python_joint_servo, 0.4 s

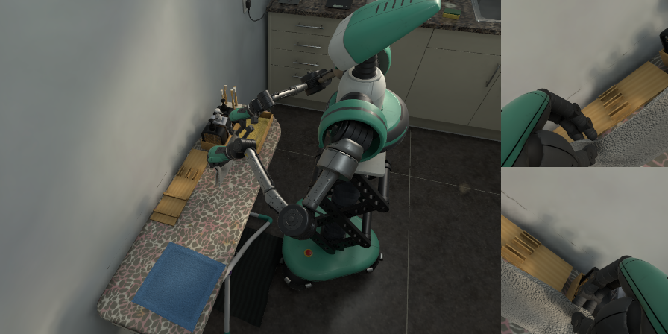R joints 41 23 -58 112 7 -85 60, 486 -1 936, 15 5 -99, 99 4 15, 4, tips 17 42 122, 23 61 125, 7 60 124, -10 43 56, -22 41 51. L joints 30 57 -41 122 28 -64 51, 490 191 934, 14 -5 -99, -99 7 -15, 2, tips 17 -43 122, 24 -60 125, 7 -59 125, -10 -42 56, -22 -42 51. Torso joints 309. Base. Camera 82 942 1903, 22 -61 -76, -95 -29 -5
right.servo_j([0.723, 0.403, -1.006, 1.958, 0.126, -1.488, 1.052])
right.gripper.move(0.004)
right.move_thumb(0.017, 0.042, 0.122)
right.move_index(0.023, 0.061, 0.125)
right.move_middle(0.007, 0.060, 0.124)
right.move_ring(-0.010, 0.043, 0.056)
right.move_little(-0.022, 0.041, 0.051)
left.servo_j([0.531, 0.989, -0.720, 2.130, 0.486, -1.126, 0.889])
left.gripper.move(0.002)
left.move_thumb(0.017, -0.043, 0.122)
left.move_index(0.024, -0.060, 0.125)
left.move_middle(0.007, -0.059, 0.125)
left.move_ring(-0.010, -0.042, 0.056)
left.move_little(-0.022, -0.042, 0.051)
torso.move(0.309)
base.move(0.000, 0.000, 0.000)

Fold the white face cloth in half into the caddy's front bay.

right.servo_j([0.719, 0.415, -1.004, 1.966, 0.125, -1.482, 1.052])
right.gripper.move(0.000)
right.move_thumb(0.017, 0.056, 0.116)
right.move_index(0.021, 0.049, 0.121)
right.move_middle(0.006, 0.051, 0.120)
right.move_ring(-0.011, 0.042, 0.056)
right.move_little(-0.021, 0.041, 0.051)
left.servo_j([0.531, 0.980, -0.724, 2.132, 0.473, -1.130, 0.894])
left.gripper.move(0.000)
left.move_thumb(0.018, -0.057, 0.116)
left.move_index(0.022, -0.050, 0.121)
left.move_middle(0.006, -0.050, 0.120)
left.move_little(-0.021, -0.042, 0.051)
